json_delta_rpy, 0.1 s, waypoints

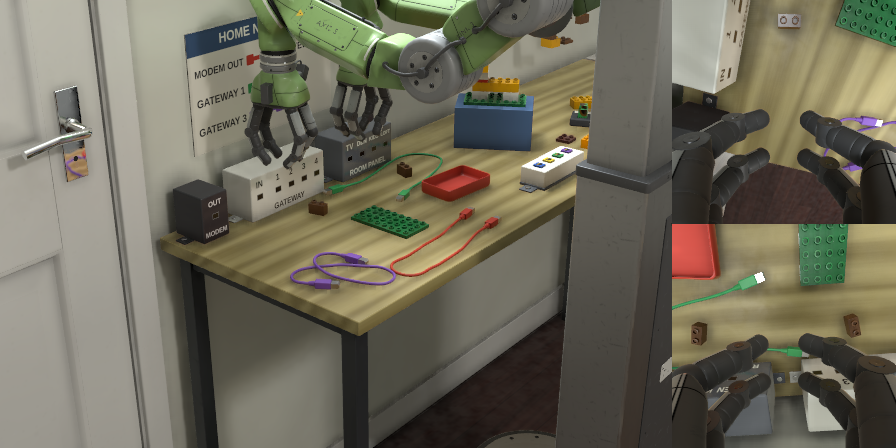R 441 19 136, 2 0 -100, 5 100 0, 23, tips 18 -20 146, 18 20 146, -18 20 146, -18 -20 146. L 430 234 150, 0 0 -100, -97 -26 0, 24, tips 18 20 146, 18 -20 147, -18 -20 147, -18 20 147. Base. Camera -725 1356 756, 62 -67 -42, -74 -67 -2

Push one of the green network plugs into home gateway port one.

{"right": {"position": {"x": 22.9, "y": 7.6, "z": -41.0}, "rotation": {"roll": 0.0, "pitch": -6.3, "yaw": 0.0}, "thumb": {"thumb_x": 0.0, "thumb_y": -0.2, "thumb_z": 0.1}, "index": {"index_x": 0.0, "index_y": -0.3, "index_z": 0.4}, "middle": {"middle_x": 0.0, "middle_y": -0.3, "middle_z": 0.4}, "ring": {"ring_x": 0.0, "ring_y": 0.3, "ring_z": 0.4}}, "left": {"position": {"x": 0.7, "y": 0.0, "z": -0.3}, "rotation": {"roll": 0.1, "pitch": 0.1, "yaw": -0.1}, "thumb": {"thumb_x": 0.0, "thumb_y": 0.4, "thumb_z": 0.1}, "index": {"index_x": 0.0, "index_y": -0.3, "index_z": 0.1}, "middle": {"middle_x": 0.0, "middle_y": -0.3, "middle_z": 0.1}, "ring": {"ring_x": 0.0, "ring_y": 0.3, "ring_z": 0.1}}, "base": {"forward": -0.4, "left": -0.3, "turn_left": 0.0}}
